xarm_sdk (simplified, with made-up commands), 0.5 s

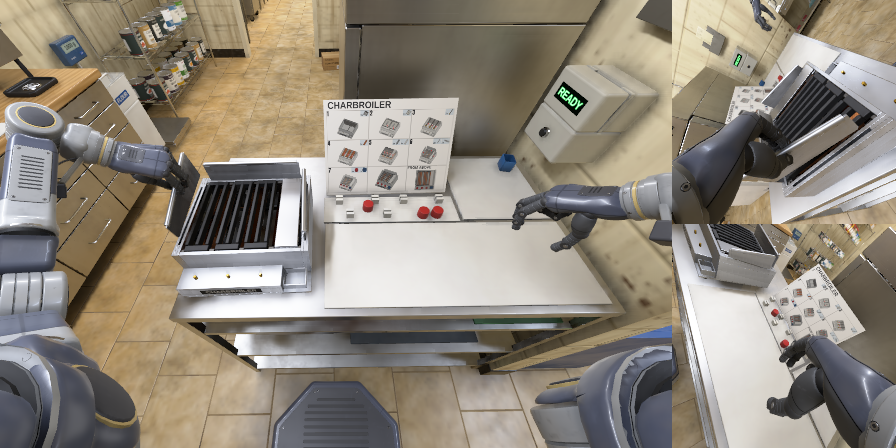R 403 -400 237, 0 0 -100, 76 65 0, 58, tips 15 11 125, 24 83 125, 6 84 125, -10 40 66, -21 39 59. L 558 383 213, 30 -11 -95, -2 99 -12, 0, tips 15 -40 124, 24 -51 126, 7 -52 125, -10 -42 56, -22 -42 51. Base. Head 0 52. Camera 109 0 647, 61 0 -79, 0 -100 0
right.set_servo_cartesian([402.9, -400.3, 237.4, 179.9, 0.0, 130.3])
right.set_gripper_position(512)
right.move_thumb(15.0, 10.5, 124.6)
right.move_index(23.6, 83.2, 125.4)
right.move_middle(5.9, 83.6, 125.2)
right.move_ring(-9.6, 39.7, 66.0)
right.move_little(-20.8, 38.5, 59.3)
left.set_servo_cartesian([558.2, 383.0, 213.1, -172.5, 17.4, -176.9])
left.set_gripper_position(0)
left.move_thumb(14.5, -40.4, 123.9)
left.move_index(23.6, -51.2, 125.5)
left.move_middle(6.5, -51.8, 125.1)
left.move_ring(-10.1, -42.4, 56.1)
left.move_little(-21.8, -41.7, 50.9)
base.move(0.0, 0.0, 0.0)
head.move(0.0, 52.0)

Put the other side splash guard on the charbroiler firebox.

right.set_servo_cartesian([402.7, -400.6, 237.4, 179.8, 0.0, 130.3])
right.set_gripper_position(510)
right.move_thumb(15.3, 10.8, 124.4)
right.move_index(23.8, 83.2, 125.4)
right.move_middle(6.3, 82.9, 125.3)
right.move_ring(-9.7, 39.7, 65.6)
right.move_little(-20.5, 38.6, 59.3)
left.set_servo_cartesian([556.6, 383.5, 200.9, -173.7, 17.0, -175.3])
left.move_thumb(24.4, -88.3, 89.0)
left.move_index(15.7, -24.6, 110.4)
left.move_middle(3.6, -27.2, 108.3)
left.move_ring(-10.6, -41.9, 56.6)
left.move_little(-21.2, -40.9, 51.6)
base.move(0.0, -0.1, 0.0)
